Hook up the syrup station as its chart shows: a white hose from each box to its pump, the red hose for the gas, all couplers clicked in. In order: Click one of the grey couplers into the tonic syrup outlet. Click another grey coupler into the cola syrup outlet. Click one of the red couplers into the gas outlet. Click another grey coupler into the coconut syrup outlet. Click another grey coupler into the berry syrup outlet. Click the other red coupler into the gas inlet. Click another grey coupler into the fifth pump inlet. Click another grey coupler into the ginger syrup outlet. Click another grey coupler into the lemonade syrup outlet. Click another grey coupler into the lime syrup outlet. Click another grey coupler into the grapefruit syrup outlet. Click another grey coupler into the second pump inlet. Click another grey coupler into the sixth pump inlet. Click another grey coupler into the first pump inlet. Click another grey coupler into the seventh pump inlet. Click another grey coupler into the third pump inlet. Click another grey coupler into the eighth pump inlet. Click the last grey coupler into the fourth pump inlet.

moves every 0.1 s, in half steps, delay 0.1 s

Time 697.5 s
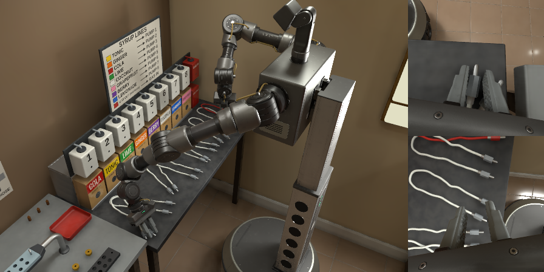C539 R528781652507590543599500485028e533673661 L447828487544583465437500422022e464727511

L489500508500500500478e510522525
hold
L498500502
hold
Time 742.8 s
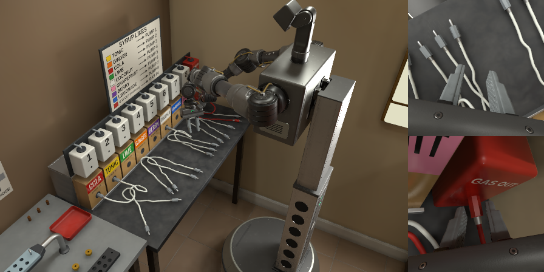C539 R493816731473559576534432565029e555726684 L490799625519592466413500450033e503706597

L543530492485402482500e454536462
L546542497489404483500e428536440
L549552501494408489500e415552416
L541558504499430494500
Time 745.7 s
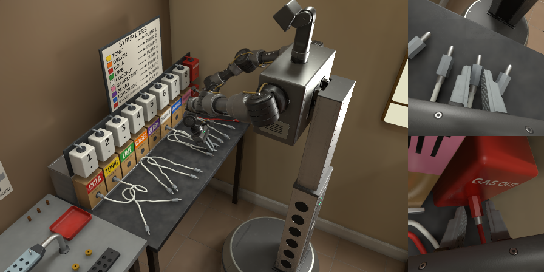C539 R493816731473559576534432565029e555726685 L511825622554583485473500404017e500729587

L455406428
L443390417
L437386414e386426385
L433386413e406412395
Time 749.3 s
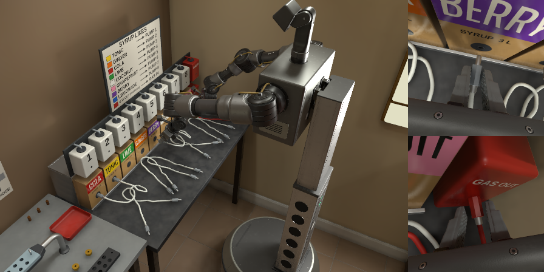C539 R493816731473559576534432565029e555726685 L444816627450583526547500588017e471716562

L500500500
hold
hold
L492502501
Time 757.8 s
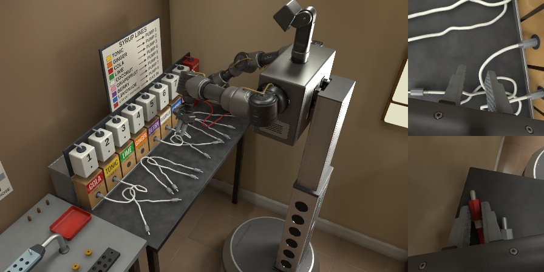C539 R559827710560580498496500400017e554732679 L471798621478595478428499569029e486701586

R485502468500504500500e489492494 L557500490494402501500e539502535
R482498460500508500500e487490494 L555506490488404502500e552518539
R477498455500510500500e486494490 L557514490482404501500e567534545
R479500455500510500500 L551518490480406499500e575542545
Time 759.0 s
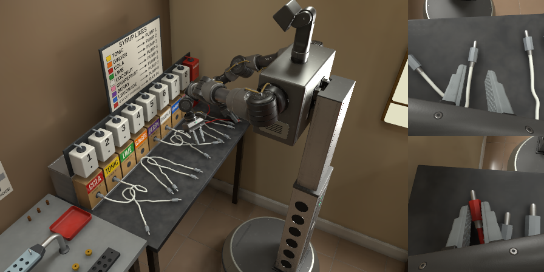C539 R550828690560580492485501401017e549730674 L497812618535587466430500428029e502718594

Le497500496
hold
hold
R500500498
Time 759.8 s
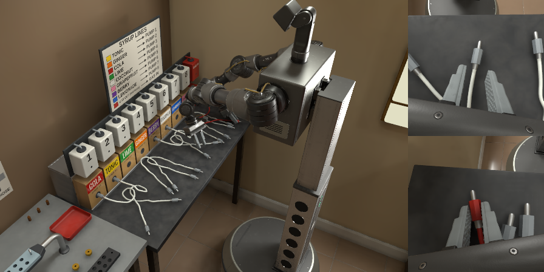C539 R550828689560580491485500401017e549730674 L499817617536587467431500427029e501719592

L528534470500502502500
L521534479
L512536488
L506534497
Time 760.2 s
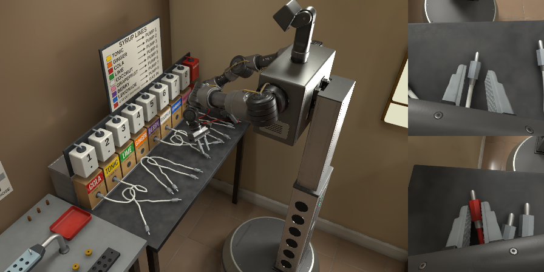C539 R550828689560580491485501401017e549730674 L503822612535588467431500428029e498721589

L502526500
L500516500500500500471
hold
hold
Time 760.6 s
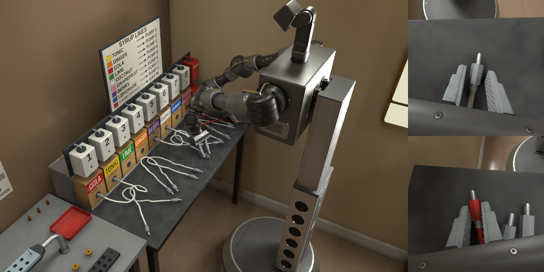C539 R550828689560580491485500401017e549730674 L504828612535588466431500428029e502726590

hold
hold
hold
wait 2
R503478493500502498500 L502484488
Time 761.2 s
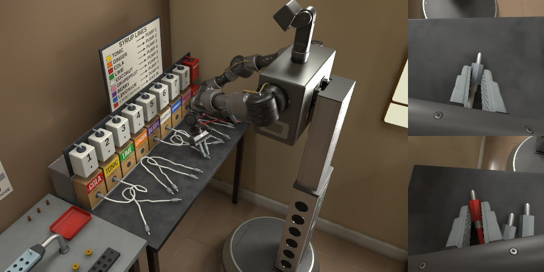C539 R550828689560580491485500401017e549730674 L504828612535588466431500428017e502726590

R504452487500498498500 L504462473
R499418490500482500500e511406571 L503428455500506500500
R493400493498462502500e501386563 L504402447502514498500
R488404504497440505500e492390540 L504390447504534499500
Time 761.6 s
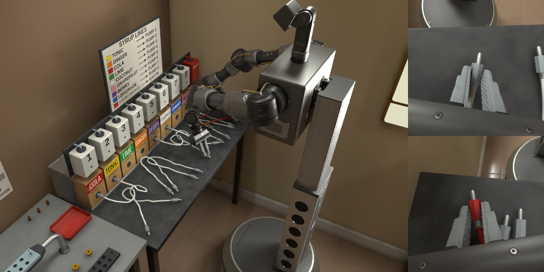C539 R550820688560580493488501401017e550722682 L504822608534588466430499429017e491720584

R488422512497426507500e491406522 L503390453506554499500
R487440518494418511500e495420519 L502404469510570501500
R483448525490418514500e508420525 L500414484514576500500
R480454529484418515500e519422532 L495424497518578497500
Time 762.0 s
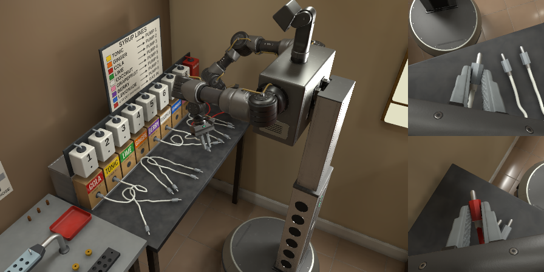C539 R547804690552583520538499408017e549699689 L505800599520590462409503458017e479698579

R478456528480420513500e528432538 L491426507519578493500
R476458528475420508500e536440541 L485432520519576491500
R474460528472420500500 L481436533519576489500
R475462534470420490500 L474446546517576489500
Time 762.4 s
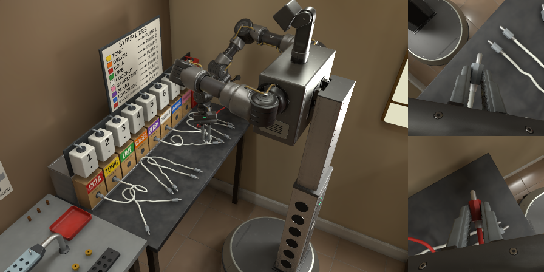C539 R543795695532590530580492440017e555687696 L503787601505594467401509508017e479683580

R475466534473422484500 L469456553511578490500
R471466535481422479500 L464464558507580493500
R469466535488420475500 L458468559502580498500
R471468535496418474500e481484481 L454476555499580504500e543478534
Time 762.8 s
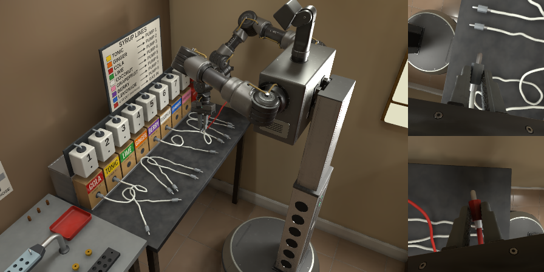C539 R538790701527591530596478482017e557681697 L498779610497596472415512550017e483675582

R469470535504420475500e485490484 L449480552498578510500
R471472535513420480500 L444486543498578516500e527492520
R468472533518418483500 L437486536501578520500e513486508
R468474531523418489500e500490498 L433492524504578524500e488496490
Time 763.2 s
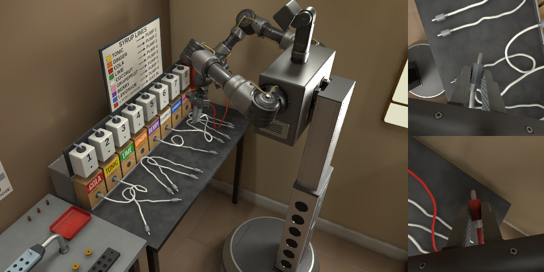C539 R532783709520586547585461536017e553677692 L487775620477595478455510589017e491671589

R466476529525418494500e509496509 L428492517507578523500e470496474
R462476532528420500500e521504521 L427496511509578521500e447506453
R455476535533424501500e531516530 L423496509511576519500e434504437
R436474544538436500500e517530520 L416498506510574515500e416514411
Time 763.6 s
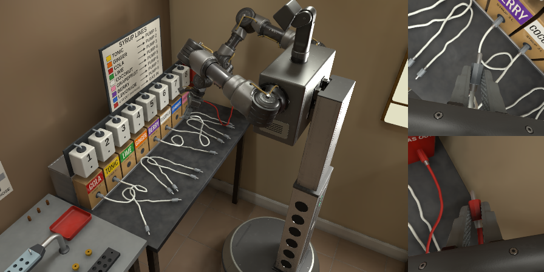C539 R525779714493576565555449566017e555677695 L473774624457590499503503600017e483671582

R417472551544450498500e492534497 L404498504509570509500e407520388
R393476554540468496500e480542485 L392500506507554505500e418528395
R386484549527486494500e482552487 L388502506504534501500e444524419
R405492542514496496500e495550497 L407502512502516500500
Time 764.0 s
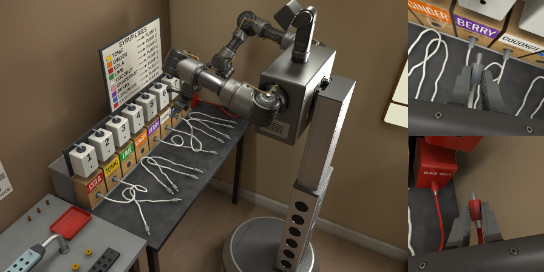C539 R509774723473558577534431564017e554685694 L455774625456587521543500590017e469675564

R436498534e500536502 L438502517
R471500521e505518503 L472498514
R491500509500500502500
hold
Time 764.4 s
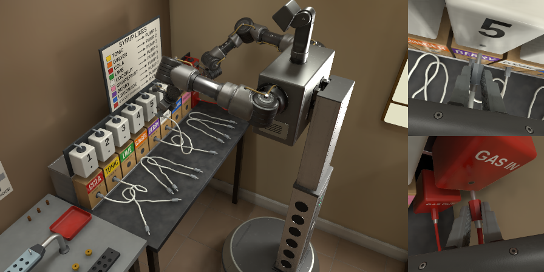C539 R497774729473556579532428562017e554690694 L444774628457587523547500588017e467677562

hold
hold
hold
hold
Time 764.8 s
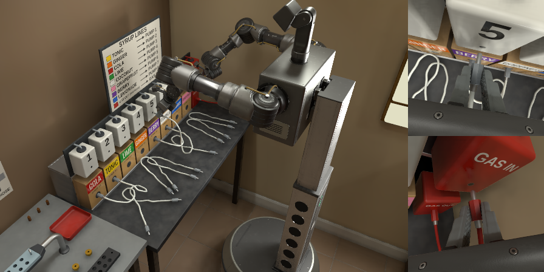C539 R497774729473555579532428561017e554690694 L444774627457587523547499589017e467677562

R502500502 L502498502
hold
L502500500
R500500500
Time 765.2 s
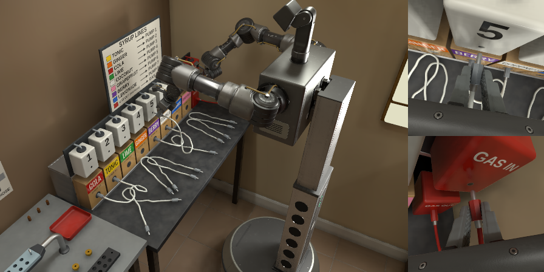C539 R497774729473555579532428561017e554690694 L444774627457587523546500589017e468677562

hold
hold
hold
hold
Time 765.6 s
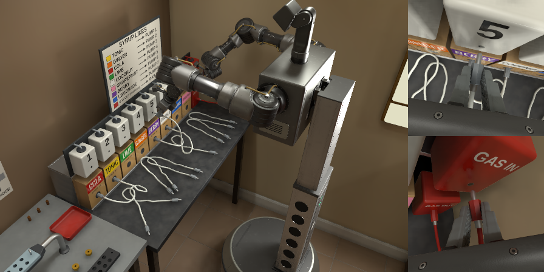C539 R497774729473555579532428561017e554690694 L444774628457587523546500589017e468677562

hold
hold
hold
hold
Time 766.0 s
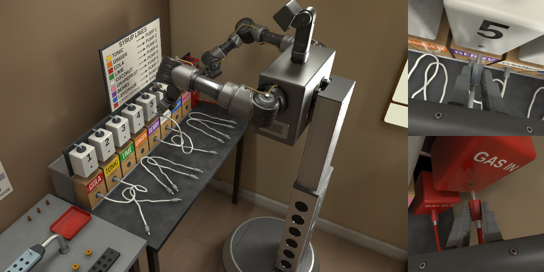C539 R497774729473555579532428561017e554690694 L444774627457587523546500589017e468677562

hold
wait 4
R498498498
R495496497 L500498500
R492496497 L494498503
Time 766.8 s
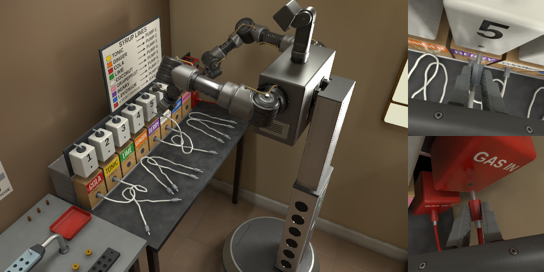C539 R497774729473555579532428561017e554690694 L444774627457587523546500589017e468677562

R492498501e505510503 L488498504498502498500
R490500503e507516509 L487498506
R489500508 L487498508
R485498510 L485498510
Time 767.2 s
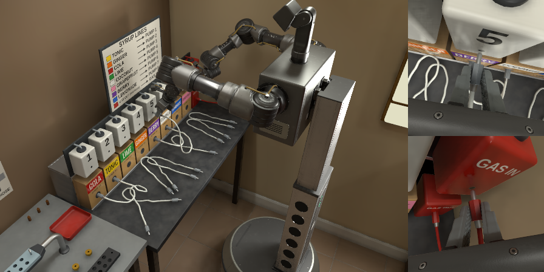C539 R496774729473555579532428561017e554692695 L443774628458588523547500588017e468677563

R481498511 L483498509
R477498511 L479498511
R475500512 L476498514
R477500511 L478498513
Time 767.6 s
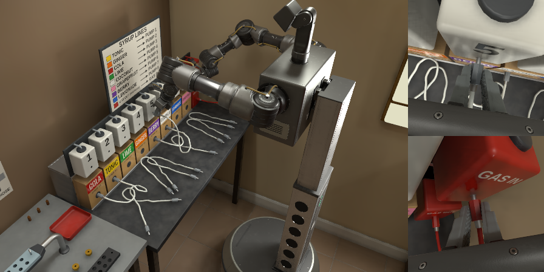C539 R493773731474556579532428561017e553693694 L440774630458588522547500588017e468678563

R479500511e502510502 L479498511e498510500
Re507512507 L479498511e493514493
L485498508e492512489
R496500503 L496498503
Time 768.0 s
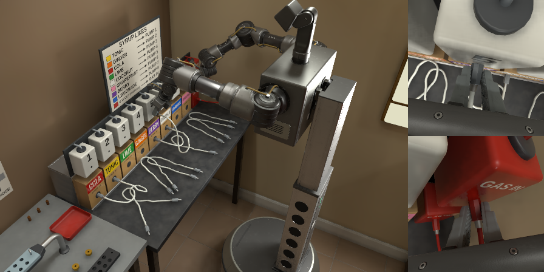C539 R492773732474556579532428561017e554695694 L438774630459589521547501588017e468680563

R504500497 L504498499
R506500497 L506498497
hold
hold
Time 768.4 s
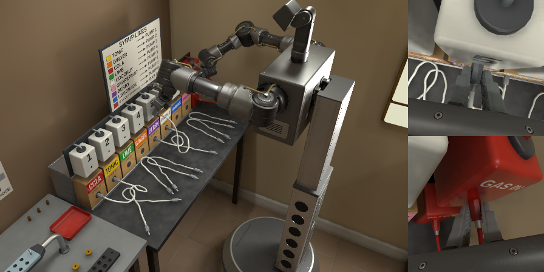C539 R492773732474555579533428561017e554694695 L438774630458588522547500588017e467680562

R504498497
hold
R504498497500500500515 L504498497500500500515
R503498495500500500512 L504498497500500500512
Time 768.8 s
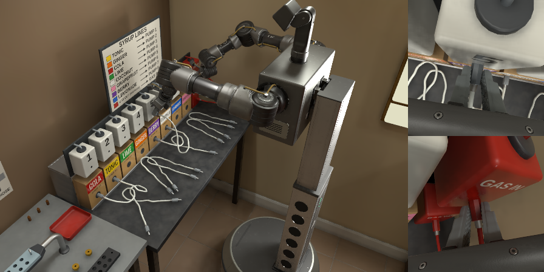C539 R492773732473555579533428561017e554694695 L438774630457588523547500588017e467680562

hold
hold
L502498498
hold
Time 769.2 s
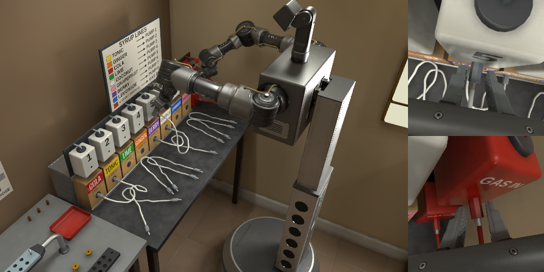C539 R492773731473555579533428561029e554694695 L439773630457588523547500588029e467680562

R502496490 L503494495
R507484469 L511482490
R508472430492500503500 L524468472500498500500
R506466392479502509500e477454481 L539460450500494500500
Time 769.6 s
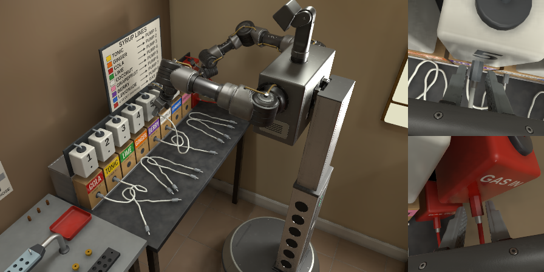C539 R493773729473555579532428561029e554694695 L440772630458588523547500588029e467679561

R506468366463508510500e469422466 L548464426500480498500
R509472355450516505500e465400457 L550476414498462498500
R511480359441530499500e464396445 L548488412495444497500
R517490370438550493500e462416437 L543494421493432495500e519478532
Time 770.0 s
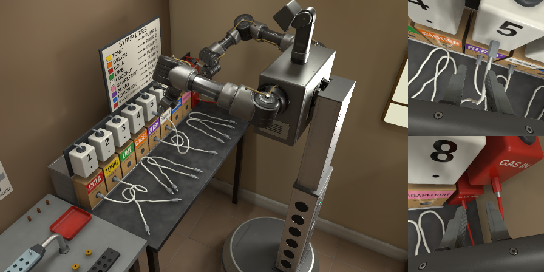C539 R494766703474572565540447575029e548677687 L449766615455588516533500595029e465672556

R520496390444570492500e462446437 L538500432492424489500e526474541
R521500408451586497500e467466442 L535502434492422485500e528468538
R521502422460596506500e475480457 L532506433493422483500e522470527
R522504430470600513500e486488476 L532510431495422482500e511480508
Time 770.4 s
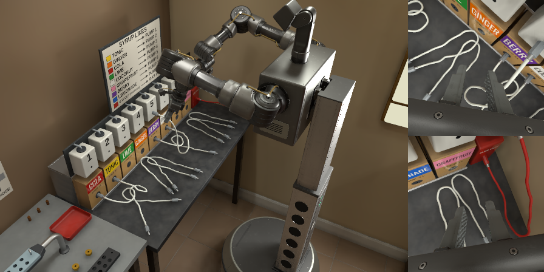C539 R498766685497589545566468568029e543670679 L455766604458591494492502600029e469668561

R525508436481602519500e497500494 L531514433497422482500e497496494
R527514439489602522500e500502502 L527520433498420484500e489504483
R530522445499602520500e496510499 L519528435498422488500e482516474
R533530447507602517500e487514484 L515538435499422494500e475530467
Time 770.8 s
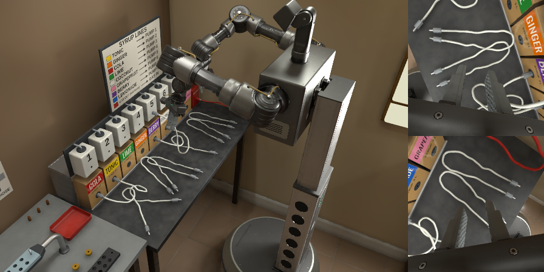C539 R503767672510596527599487508029e541669676 L461768590478594475440508580029e468666560

R535536450514602510500e475526469 L509544436498422498500e475542467
R536542458520602501500e467532452 L501548441495422505500
R537546466521602493500e461542441 L496552444491424507500
R537554474522602487500e463556443 L494556448487424510500
